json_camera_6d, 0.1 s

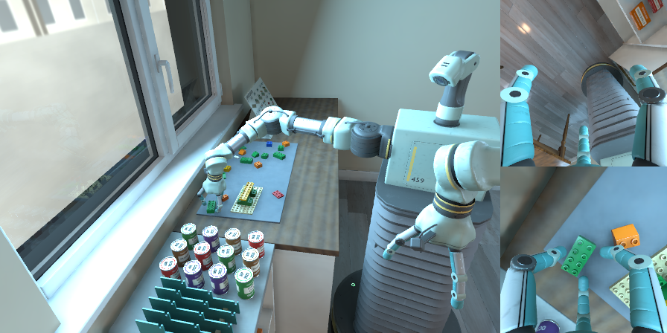R -155 159 1322, -10 77 62, 99 10 4, 59, tips 0 -38 147, 32 18 147, -32 18 147. L 369 203 629, 7 85 51, -89 -18 42, 142, tips 0 82 147, 71 -41 147, -71 -41 147. Base. Camera 841, -7 -86 -51
{"right": {"position": [-0.155, 0.159, 1.322], "rotation": [0.033, -0.624, 0.780, 0.994, 0.100, 0.039], "gripper": 0.059, "thumb": [0.000, -0.038, 0.147], "index": [0.032, 0.018, 0.147], "middle": [-0.032, 0.018, 0.147]}, "left": {"position": [0.369, 0.203, 0.629], "rotation": [-0.447, 0.488, -0.750, -0.892, -0.176, 0.417], "gripper": 0.142, "thumb": [0.000, 0.082, 0.147], "index": [0.071, -0.041, 0.147], "middle": [-0.071, -0.041, 0.147]}, "base": [0.000, 0.000, 0.000]}

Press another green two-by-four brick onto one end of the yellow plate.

{"right": {"position": [-0.155, 0.158, 1.322], "rotation": [0.033, -0.625, 0.780, 0.994, 0.101, 0.039], "gripper": 0.064, "thumb": [0.000, -0.040, 0.147], "index": [0.034, 0.020, 0.147], "middle": [-0.035, 0.020, 0.147]}, "left": {"position": [0.369, 0.203, 0.629], "rotation": [-0.447, 0.488, -0.750, -0.892, -0.175, 0.417], "gripper": 0.142, "thumb": [0.000, 0.082, 0.147], "index": [0.071, -0.041, 0.147], "middle": [-0.071, -0.041, 0.147]}, "base": [0.000, 0.000, 0.000]}
